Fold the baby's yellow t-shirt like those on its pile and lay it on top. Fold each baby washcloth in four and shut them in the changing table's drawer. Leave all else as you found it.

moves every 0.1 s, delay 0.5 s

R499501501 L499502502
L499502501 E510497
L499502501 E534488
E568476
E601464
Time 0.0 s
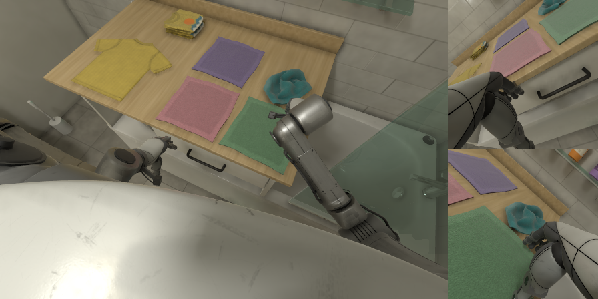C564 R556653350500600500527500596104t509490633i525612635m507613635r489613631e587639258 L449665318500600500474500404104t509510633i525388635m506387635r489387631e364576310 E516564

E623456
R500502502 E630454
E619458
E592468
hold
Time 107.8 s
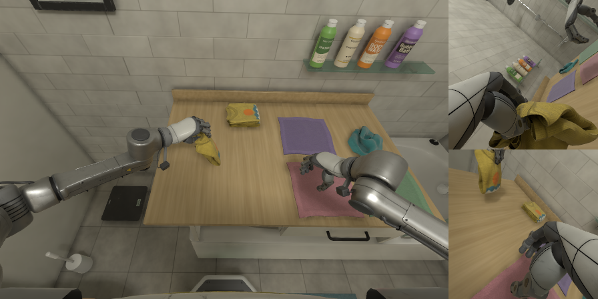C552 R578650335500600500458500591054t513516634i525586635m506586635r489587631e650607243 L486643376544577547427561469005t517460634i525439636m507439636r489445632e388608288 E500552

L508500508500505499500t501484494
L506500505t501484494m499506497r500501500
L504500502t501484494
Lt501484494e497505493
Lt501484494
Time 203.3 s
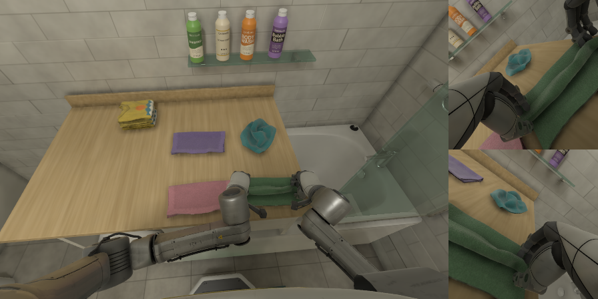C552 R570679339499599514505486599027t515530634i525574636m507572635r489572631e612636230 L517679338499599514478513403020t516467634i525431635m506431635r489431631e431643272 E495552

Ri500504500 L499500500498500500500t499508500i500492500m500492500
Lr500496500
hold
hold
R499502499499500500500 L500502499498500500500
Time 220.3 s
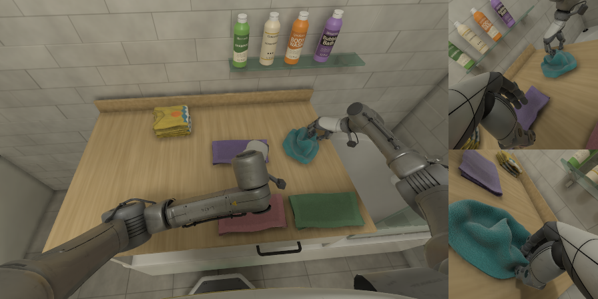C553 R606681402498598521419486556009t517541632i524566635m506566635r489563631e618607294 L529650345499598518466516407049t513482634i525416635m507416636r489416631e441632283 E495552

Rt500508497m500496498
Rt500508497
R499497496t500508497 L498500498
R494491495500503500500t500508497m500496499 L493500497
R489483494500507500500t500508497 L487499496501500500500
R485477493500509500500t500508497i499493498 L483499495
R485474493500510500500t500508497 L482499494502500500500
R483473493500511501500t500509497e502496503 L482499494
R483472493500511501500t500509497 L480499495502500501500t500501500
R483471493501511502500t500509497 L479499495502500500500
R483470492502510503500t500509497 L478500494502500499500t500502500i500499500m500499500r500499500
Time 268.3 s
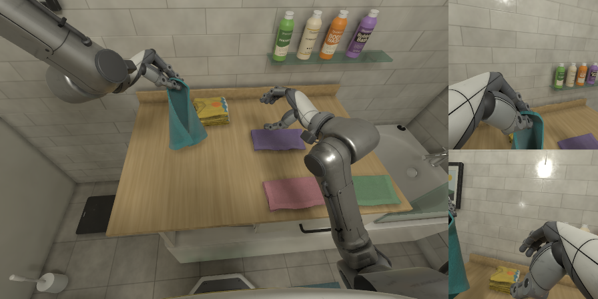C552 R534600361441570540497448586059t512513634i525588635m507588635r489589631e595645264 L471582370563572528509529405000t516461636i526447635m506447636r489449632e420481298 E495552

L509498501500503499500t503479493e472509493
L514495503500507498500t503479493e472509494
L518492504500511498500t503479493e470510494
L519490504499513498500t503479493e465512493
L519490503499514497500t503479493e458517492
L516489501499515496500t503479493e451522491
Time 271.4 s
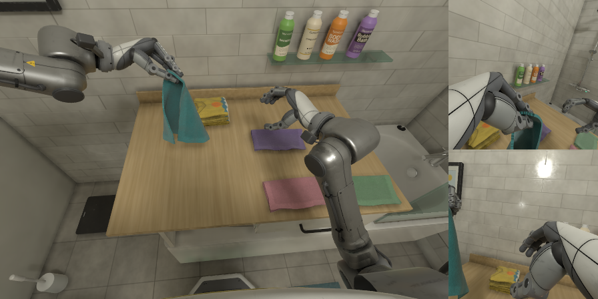C552 R534600360441570540497448586059t512513634i525588635m507588635r489589631e595645264 L471577369578561486465524409000t516461636i525447635m506448636r489449632e381515292 E495552

Lt503479493
Lt503479493
Lt503479493
Lt503479493
Lt503479493
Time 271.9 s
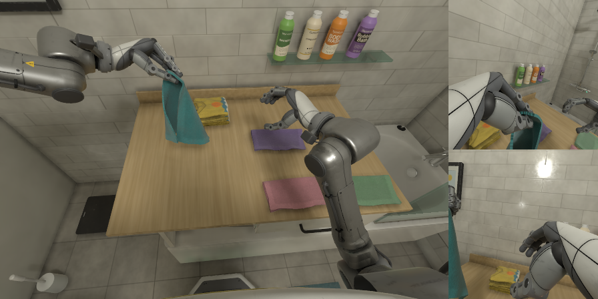C552 R534600360441570540497448586059t512513634i525588635m507588635r489589631e595645264 L471577369578561486465524409000t516461636i525447635m506448636r489449632e380515292 E495552

Lt503479493
Lt503479493
Lt503479493
Lt503479493
Lt503479493
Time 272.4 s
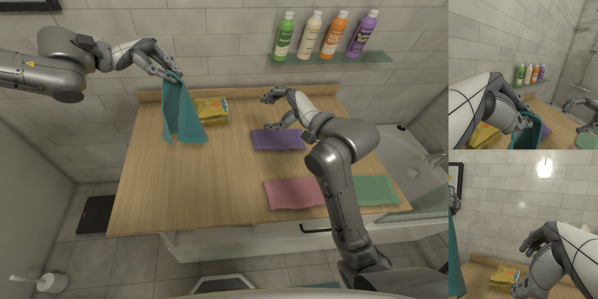C552 R534600360441570540497448586059t512513634i525588635m507588635r489589631e595645264 L471577369578561486465524409000t516461636i525447635m506448636r489449632e380515292 E495552

Lt503479493
Lt503479493
Lt503479493
Lt503479493
Lt503479493
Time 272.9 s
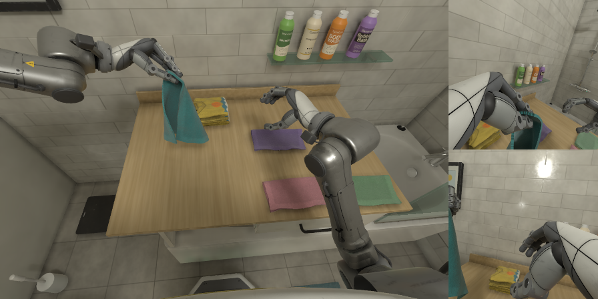C552 R534600360441570540497448586059t512513634i525588635m507588635r489589631e595645264 L471577369578561486465524409000t516461636i525447635m506448636r489449632e380515292 E495552

Lt503479493
Lt503479493
Lt503479493
Lt503479493
Lt503479493
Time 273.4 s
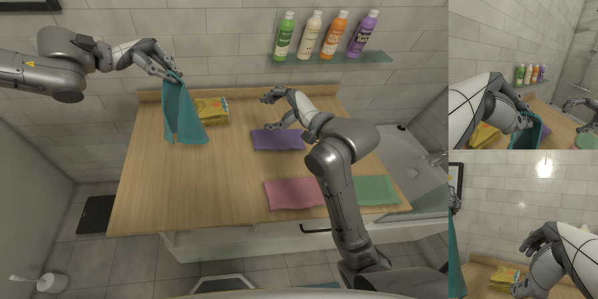C552 R534600360441570540497448586059t512513634i525588635m507588635r489589631e595645264 L471577369578561486465524409000t516461636i525447635m506448636r489449632e380515292 E495552

Lt503479493
Lt503479493
Lt503479493
Lt503479493
Lt503479493
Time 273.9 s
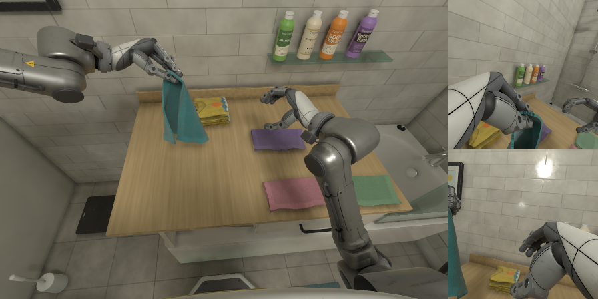C552 R534600360441570540497448586059t512513634i525588635m507588635r489589631e595645264 L471577369578561486465524409000t516461636i525447635m506448636r489449632e380515292 E495552

Lt503479493
Lt503479493
Lt503479493
Lt503479493
Lt503479493
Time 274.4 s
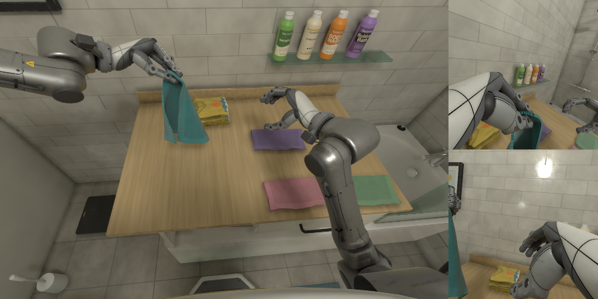C552 R534600360441570540497448586059t512513634i525588635m507588635r489589631e595645264 L471577369578561486465524409000t516461636i525447635m506448636r489449632e380515292 E495552

Lt503479493
Lt503479493
Lt503479493
Lt503479493
Lt503479493
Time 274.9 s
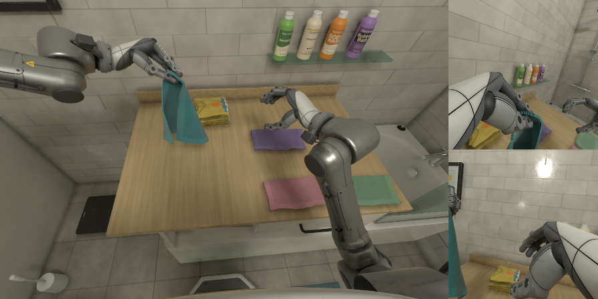C552 R534600360441570540497448586059t512513634i525588635m507588635r489589631e595645264 L471577369578561486465524409000t516461636i525447635m506448636r489449632e380515292 E495552

Lt503479493
Lt503479493
Lt503479493
Lt503479493
Lt503479493
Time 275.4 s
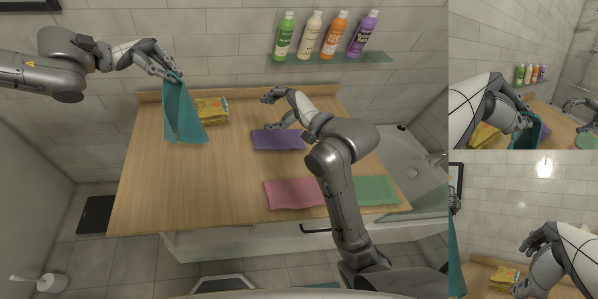C552 R534600360441570540497448586059t512513634i525588635m507588635r489589631e595645264 L471577369578561486465524409000t516461636i525447635m506448636r489449632e380515292 E495552

Lt503479493
Lt503479493
Lt503479493
Lt503479493
Lt503479493
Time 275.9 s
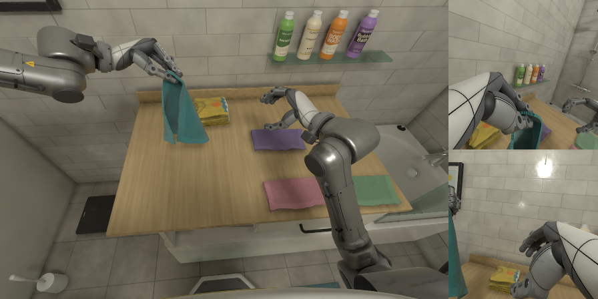C552 R534600360441570540497448586059t512513634i525588635m507588635r489589631e595645264 L471577369578561486465524409000t516461636i525447635m506448636r489449632e380515292 E495552

Lt503479493
Lt503479493
L505502499t503479493
L507504498t503479493
L510507497501501500500t503479493e491510494
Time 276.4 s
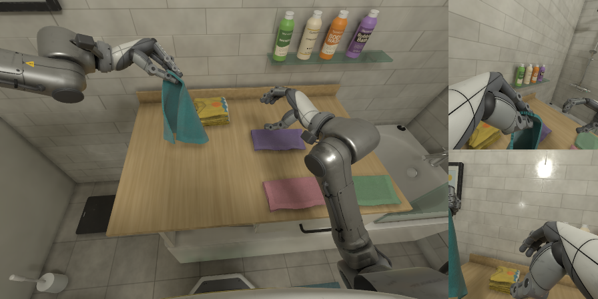C552 R534600360441570540497448586059t512513634i525588635m507588635r489589631e595645264 L471577369578561486465524409000t516461636i525447635m506448636r489449632e380515292 E495552

L514509496501501501500t503479493e490517496
L517512495501501501500t503479493e488521495
L519513493502501501500t503479493e488524495
L520514492502501501500t503479493e487527494
L520514492502501501500t503479493e487531494
L521515492503501501500t503479493
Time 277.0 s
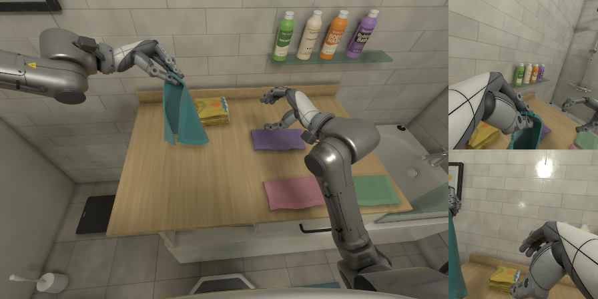C552 R534600361441570540497448586059t512513634i525588635m507588635r489589631e595645264 L472578369578561486465525410000t516461636i525447635m506448636r489449632e380517293 E495552

L521515492503500501500t503479493
L520513493503498501500t503479493
Re481503513 L519510495504495502500t503479493e489540487
L513506499505490503500t503479493e489541483
L503498505506484504500t503479493e487536478
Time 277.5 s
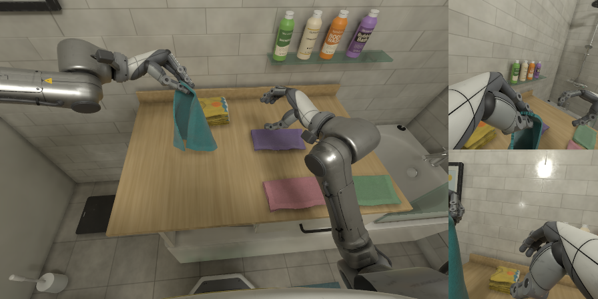C552 R534600360441570540497448586059t512513634i525588635m507588635r489589631e595645264 L479583366576563485462526411000t516461636i525447635m506448636r489449632e376534294 E495552

L488491511505480504500t503479493e485532473
L475487513504478504500t503479493e482527468
L467486513503478503500t503479493e481521466
L465487511503480503500t503479493e481515466
L469490508502484503500t503479493e482510468
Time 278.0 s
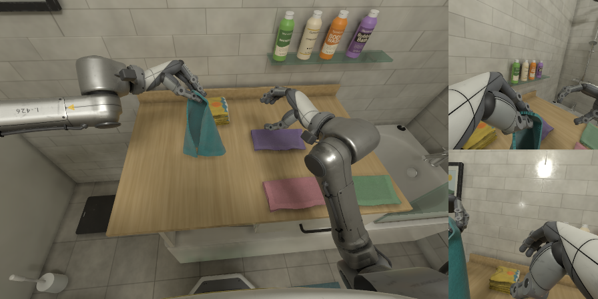C552 R534600360441570540497448586059t512513634i525588635m507588635r489589631e595645264 L486589365575566495467530410000t516461636i525447635m506448636r489449632e375559295 E495552

L476493505501488502500t503479493e484507471
L486496503501492501500t503479493
Lt503479493
L501501500500499501500t503479493
Lt503479493
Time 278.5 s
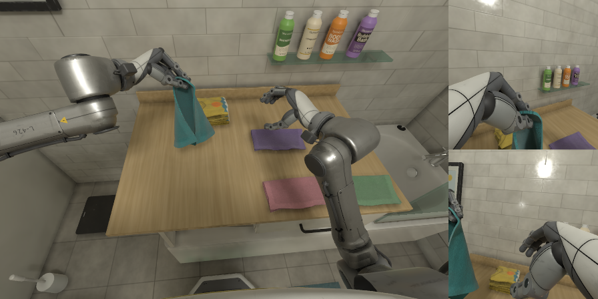C552 R534600361441570540497448586059t512513634i525588635m507588635r489589631e595645264 L473582373567570525499535406000t516461636i526447635m506447636r489449632e373573289 E495552

Lt503479493
Lt503479493
Lt503479493
Lt503479493
L503502500t503479493
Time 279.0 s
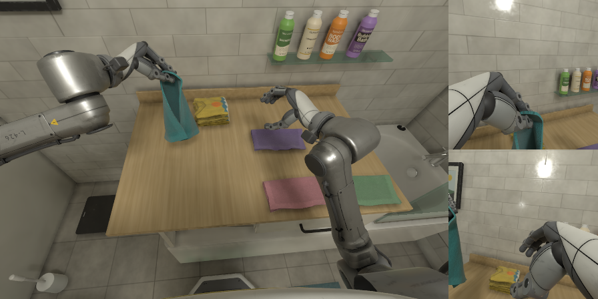C552 R534600361441570540497448586059t512513634i525588635m507588635r489589631e595645264 L466580374562571534510536407000t516461636i526447635m506447636r489449632e372576287 E495552

Lt503479493
Lt503479493
Lt503479493
Lt503479493
Lt503479493
